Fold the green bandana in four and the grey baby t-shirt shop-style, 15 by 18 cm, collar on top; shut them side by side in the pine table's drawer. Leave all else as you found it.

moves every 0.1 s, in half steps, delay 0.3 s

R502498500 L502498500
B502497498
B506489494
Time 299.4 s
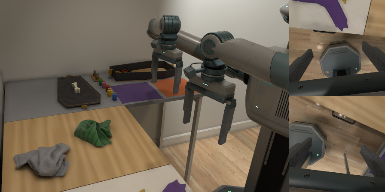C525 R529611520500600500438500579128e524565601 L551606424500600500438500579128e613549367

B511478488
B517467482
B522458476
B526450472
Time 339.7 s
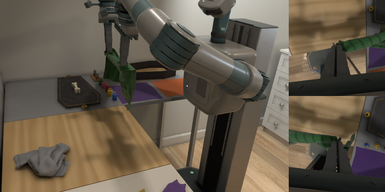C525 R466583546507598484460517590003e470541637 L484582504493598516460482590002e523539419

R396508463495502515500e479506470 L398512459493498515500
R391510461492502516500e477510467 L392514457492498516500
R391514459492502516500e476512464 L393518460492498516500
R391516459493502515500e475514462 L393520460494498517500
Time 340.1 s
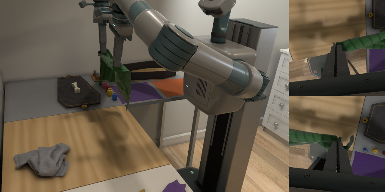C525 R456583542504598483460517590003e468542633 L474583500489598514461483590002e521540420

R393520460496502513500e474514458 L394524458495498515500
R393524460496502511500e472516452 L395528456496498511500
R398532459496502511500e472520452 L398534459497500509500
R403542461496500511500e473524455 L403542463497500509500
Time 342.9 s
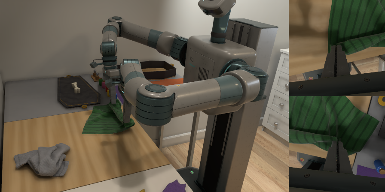C525 R474651553512598486461517590003e467573647 L493651511497598518460482590002e513582416

R510500501501500498500
hold
hold
R503498499
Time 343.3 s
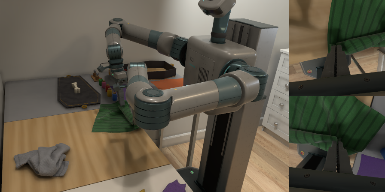C525 R481653557516598489461517591003e467575648 L500653514502598520459483590002e512584417

R502498501500500500540 L503498499500500500540
R502498501500500500540 L503498499500500500540
R502498501500500500530 L503498499500500500522
R503498499
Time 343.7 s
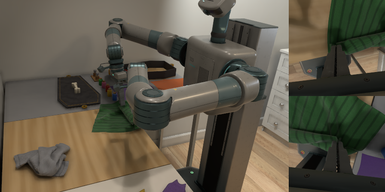C525 R482653557517598488461517591014e467575648 L500653514502598520459483590022e512584417

hold
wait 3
R499478497501502503500 L501478496499496502500
R494456498503508503500 L499454491497492501500
R489428496504516506500e502460494 L494428481494484500500
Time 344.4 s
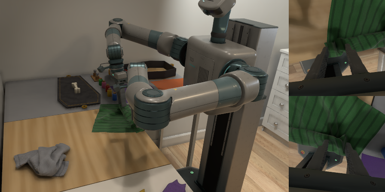C525 R482653557517598488461517591044e468575648 L500653514503598520459483590044e512584417

R484416497506524506500e504450495 L493416472492476499500
R482422496505534504500 L489426469490468499500
R485438495506540502500 L490446467492464499500
R487454496505544497500 L489462469492462497500
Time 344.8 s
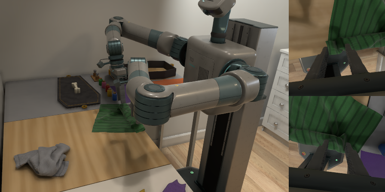C525 R479643556513599489469514594044e468570648 L499643511501599517451486586044e512577417

R489462496503546497500 L489472469494462498500
R487466496503546497500 L488474466494462498500
R489466496503546497500 L487476464494460498500e515470486
R486468497503546497500 L486476461492460497500e515468486
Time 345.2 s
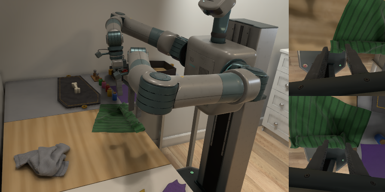C525 R477636556511599489492512599044e469565648 L497637506499599513435490575044e514570415

R486468497503546497500 L484478459493460496500e515472488
R486472497503548497500 L481480456493460496500e516480484
R486472497503546497500 L480482453494462498500e518482483
R484474497503546499500 L479482451494462498500e521480482
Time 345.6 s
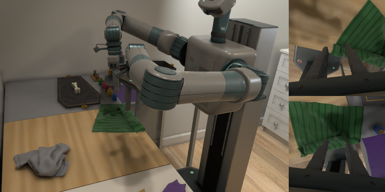C525 R474631555510599488518510598044e470563648 L495634500498600509420494559044e517565413

R484476499503546499500 L479484451494462498500e519486481
R484480499503546497500 L476486446494460498500e521484482
R484482499503546497500 L475488443494460498500e519490481
R484486499503546497500 L474492440492460497500
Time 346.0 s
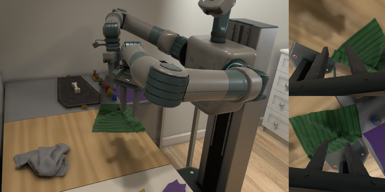C525 R472627555508599487539509592044e470561648 L491631494498600506410496543044e520562410

R484488499503546497500 L474492440494462498500
R485492499503540499500 L477494448494466498500
R488494498503532499500 L482496458496474499500
L490498473496484499500
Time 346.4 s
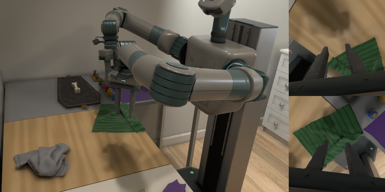C525 R469625555507599487561506579044e471559648 L487630485499600502403499523044e523560407

L494498485
hold
R502498501
L503498499
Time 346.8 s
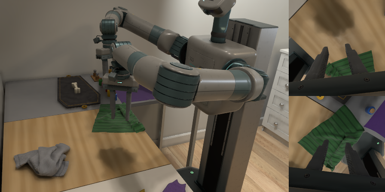C525 R467625555506599487572505569044e471559648 L484630479500600500401500511044e525560405

hold
L499500504499498502497
L489502515
L473508531500496500500
L459516547500494500500
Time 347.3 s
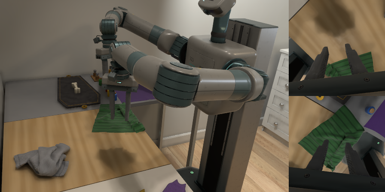C525 R467625555506599487572505569044e471559648 L484630480500600500401500511041e525560405

L449524557500492500500
L445530562502492501500
L443538561501490503500
L446544560501490503500e454524562
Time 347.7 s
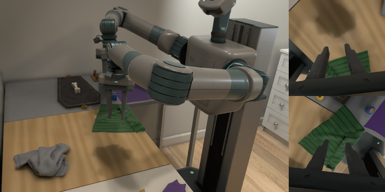C525 R467625555506599487572505569044e471559648 L477632487500600499400500508041e519561411

Re499496496 L449550557499490502500
L452554555499490502500
L454558554501490503500
L457562551501490503500
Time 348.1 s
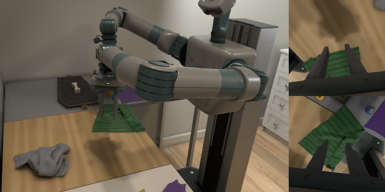C525 R467625555506599487572505569044e471559648 L468640496500600500400500502041e511564422

L461568546
L468574540
L478574528500498500500
L489566515
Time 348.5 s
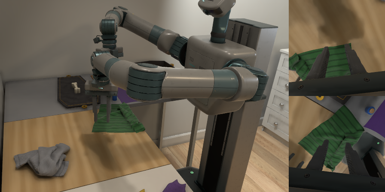C525 R467625555506599487572505569044e471558648 L461650504500600500400500497041e505571431

L496546507
L500526500
hold
hold
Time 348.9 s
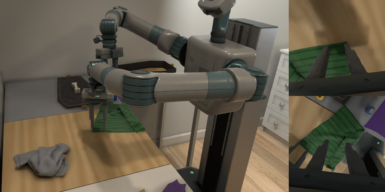C525 R467625555506599487572505569044e471558648 L459659507500600500400500497041e502578436

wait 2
L503500499
L503502499
L503504499
L502504501
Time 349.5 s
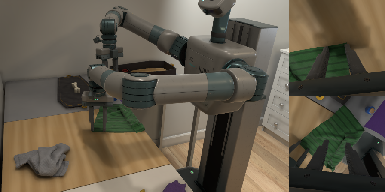C525 R467625555506599487572505569044e471558648 L459661507500600500400500497041e502579436

L502506501
L502506501
hold
L503506499
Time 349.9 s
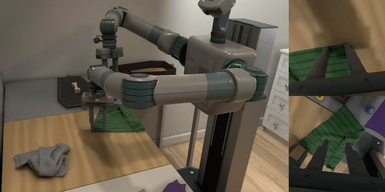C525 R467625555506599487572505569044e471558648 L459662507500600500400500497041e502579436

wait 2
L503504499499500502497
hold
L503504499499500502497
hold
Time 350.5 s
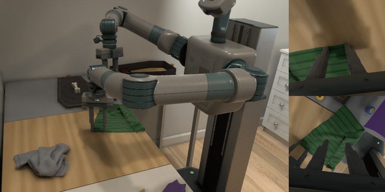C525 R467625555506599487572505569044e471558648 L459662507500600500400500497038e502579436

L503504499502500501497
hold
L501504498502500501497
hold
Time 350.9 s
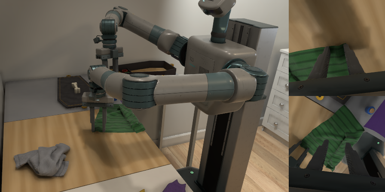C525 R467625555506599487572505569044e471558648 L459662507500600500400500497033e502579436

L501504498499500502497
hold
L503504499499500502497
hold
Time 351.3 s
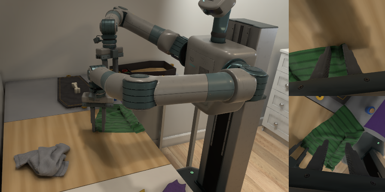C525 R467625555506599487572505569044e471558648 L459662507500600500400500497028e502580435

L503504499500500500497
hold
L501502498500500500497
hold
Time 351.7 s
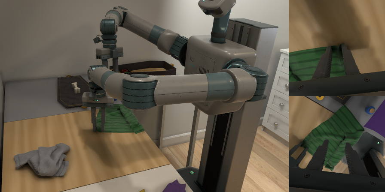C525 R467625555506599487572505569044e471558648 L459662507500600500400500497023e502580435

L503504499499500502497
hold
L503504499500500500497
L503504499500500500500
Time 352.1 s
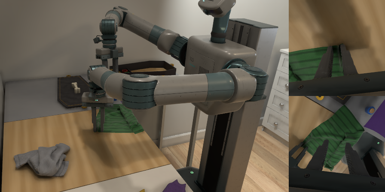C525 R467625555506599487572505569044e471558648 L459662507500600500400500497017e502580435

L500504500500500500497
hold
L503504499500500500497
L503504499
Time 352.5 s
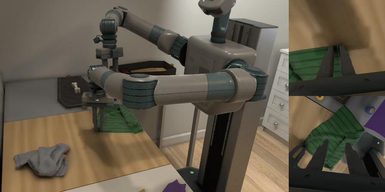C525 R467625555506599487572505569044e471558648 L459662507500600500400500497012e502580436

L503504499500500500497
hold
L503504499500500500497
hold
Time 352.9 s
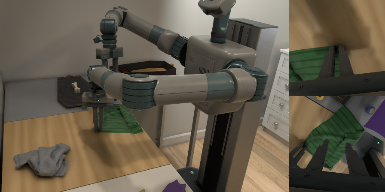C525 R467625555506599487572505569044e471558648 L459662507500600500400500497006e502580436

hold
hold
hold
L503504499500500500507
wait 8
R499502497502508501497 L503498492500498500490
R494506494504516499500 L501490484500496500500
R488514492508526501500 L500482468500492500500
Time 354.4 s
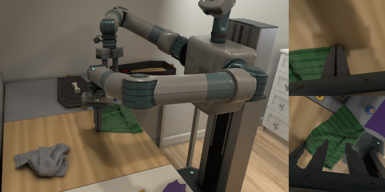C525 R467625555506599487572505569044e471558648 L459662507500600500400500497002e502580436

R481520487509532499500 L497476453502490501500
R478528484508534501500 L497478440502486501500
R475532481506534500500 L497484429500484500500
R474534476506532500500e477496463 L494490424500482500500
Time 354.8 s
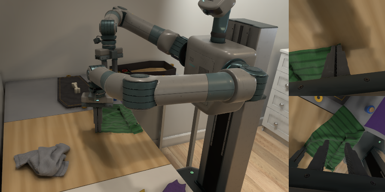C525 R466626554505599489578503563041e469557645 L458661505500600500400500494002e504578433

R474534476506530500500 L493494422498482499500
R476534477506528500500 L493496422500484500500
R476534477504526501500 L493496422500484500500
R478534478504524501500 L493496420499486502500
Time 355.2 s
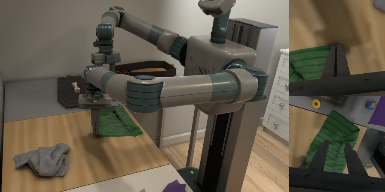C525 R461632551504600493589500546041e466557640 L457658492500600500401500484002e508577425

R480532478504522501500 L495498422499486502500
R484528480502518501500 L495498433497488501500
R487522483502514501500 L497498446
L499498466
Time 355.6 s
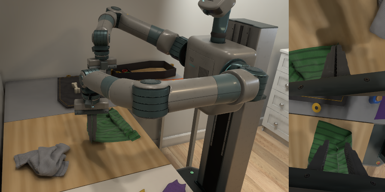C525 R457638548503600495594499533041e462558635 L456658480499600500403500476002e512577417

L501498484500498500500
R501500498 L502498494
hold
hold
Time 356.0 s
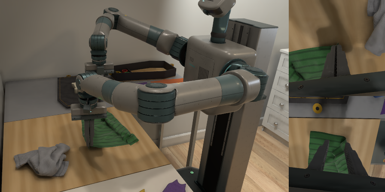C525 R455641546503600496596499527041e461559632 L455658473499600500404499473002e515577413

R492502491
R480510485502500501500
R463522473504500501500
R450534466505500504500
R446546465505500504500e472514440
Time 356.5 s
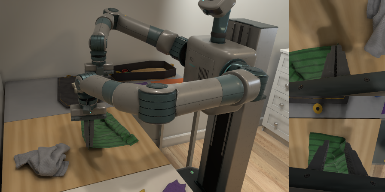C525 R454641545502600496596499527041e460559631 L455658473500600500404499473002e515577413

R448556468507500504500 L503498499
R454564474
R463570479
R475564487
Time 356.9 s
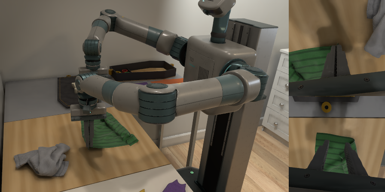C525 R446648540501600499596499527041e456561623 L455658473500600500404500473002e515577413

R487552494
R496532499
R501516498
hold
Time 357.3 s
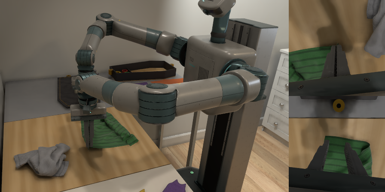C525 R440659537501600500596499527041e453566617 L455658473500600500404500473002e515577413

hold
hold
hold
R502498501
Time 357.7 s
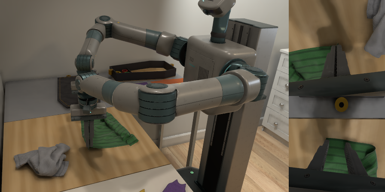C525 R440661537500600500596500527041e453568617 L455658473500600500404500473002e515577413

R502500501
R502504501
R502506501
R503506499
R503506499
R503506499
hold
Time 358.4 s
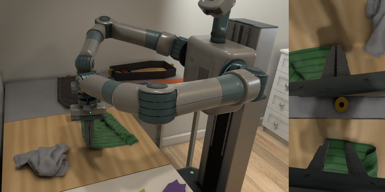C525 R440662537500600500596500527041e453568617 L455658473500600500404500473002e515577413

hold
R503506499500500500497
hold
R502504501500500500497
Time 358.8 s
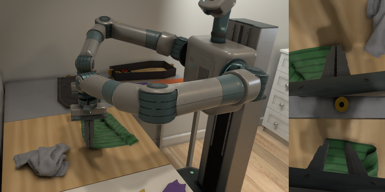C525 R440662537500600500596500527041e453568617 L455658473499600500404499473002e515577413

hold
R502504501500500500497
hold
R504504501500500500497
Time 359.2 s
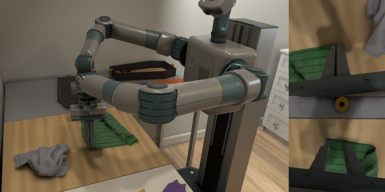C525 R440662537500600500596500527033e453568617 L455658473500600500404500473002e515577413

hold
R504502501500500500497
hold
R502504501500500500497
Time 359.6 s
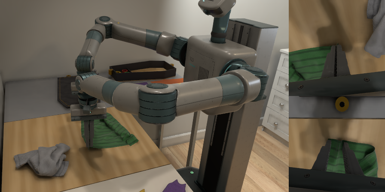C525 R440662537500600500596500527030e453568617 L455658473500600500404499473002e515577413

hold
R502504501500500500497
hold
R502504501500500500497
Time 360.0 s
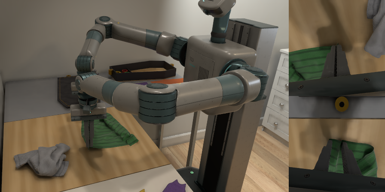C525 R440662537500600500596500527022e453568617 L455658473500600500404499473002e515577413

hold
R502504501500500500497
hold
R502504501500500500497
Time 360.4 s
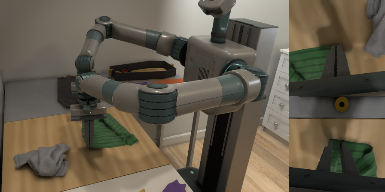C525 R440662537500600500596500527020e453568617 L455658473500600500404499473002e515577413

hold
R504504501500500500497
hold
R504504501500500500497
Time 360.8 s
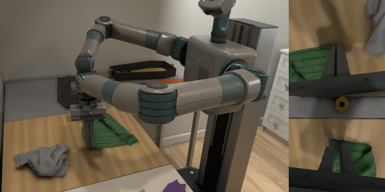C525 R440662537500600500596500527013e453568617 L455658473500600500404499473002e515577413

hold
R502504501502500501497
hold
R502504501500500500497
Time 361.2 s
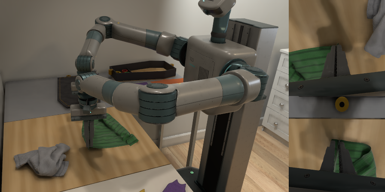C525 R440662537500600499596500527007e453568617 L455658473500600500404499473002e515577413

hold
hold
hold
hold
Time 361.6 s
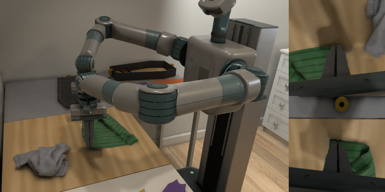C525 R440662537500600500596500527002e453568617 L455658473500600500404499473002e515577413

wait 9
R502486501 L506482502
R500464500 L509462505
R499430502502500501500 L514430509
R499400502 L518408510
R499384504 L520394511500496500500
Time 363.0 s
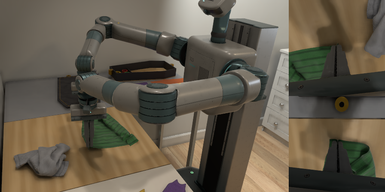C525 R440661537500600500596500527002e453568618 L455656473500600500404500473002e515576413

R496380505499496502500e516442510 L518388510499494502500e511432506
R492378504499494504500 L517386512499492502500
R492378506499492504500 L514384513499492504500
R492378506499490504500 L513384513499492504500
